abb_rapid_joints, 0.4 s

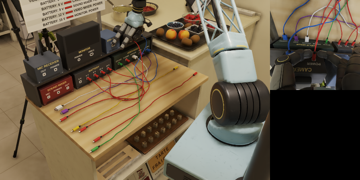R joints 47 48 23 75 -13 52 -109, 777 -436 173, 17 3 -99, 9 99 5, 14, tips 0 -20 158, 30 123 159, 0 18 160, -30 122 159. Torso joints 493. Camera -55 687 832, 48 -66 -59, -81 -59 0
MoveAbsJ [47.3,48.1,23.5,75.4,-13.4,52.4,-109.3], vmax, fine, tool0;
g_MoveTo 14.0;
Set_thumb [0.0,-19.7,158.4];
Set_index [30.3,122.8,158.8];
Set_middle [0.0,17.6,160.2];
Set_ring [-30.3,122.4,158.9];
Set_torso [493.2];

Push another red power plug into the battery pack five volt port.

MoveAbsJ [47.6,47.3,23.6,75.9,-13.2,52.6,-109.5], vmax, fine, tool0;
g_MoveTo 13.9;
Set_thumb [0.0,-20.6,157.4];
Set_index [30.3,124.9,157.0];
Set_middle [0.0,17.5,159.8];
Set_ring [-30.3,125.1,157.1];
